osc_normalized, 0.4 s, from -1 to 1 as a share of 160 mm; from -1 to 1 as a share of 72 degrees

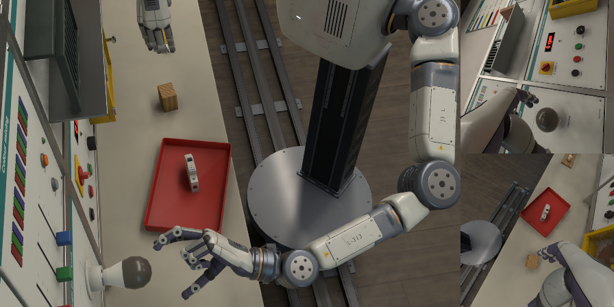R 292 -325 249, -43 -19 -88, 67 59 -45, 96, tips 15 -12 123, 21 106 124, 4 106 125, -13 107 122, -28 104 102. L 768 105 241, 85 -46 -25, 20 72 -66, 92, tips 15 7 124, 24 -101 125, 6 -100 125, -10 -40 66, -22 -39 60. Base. Camera 1071 468 1225, -47 -36 -81, -61 79 0

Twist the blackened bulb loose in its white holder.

[0.000, 0.000, 0.000, 0.000, 0.000, 0.000, -1.00, 0.000, 0.000, 0.000, 0.000, 0.000, 0.000, 0.000, 0.000, 0.000, 0.000, 0.000, 0.000, 0.000, 0.000, 0.000, 0.000, 0.000, 0.000, 0.000, 0.000, 0.000, -0.92, 0.000, 0.000, 0.000, 0.000, 0.000, 0.000, 0.000, 0.000, 0.000, 0.000, 0.000, 0.000, 0.000, 0.000, 0.000, -0.004, -0.003, 0.000]
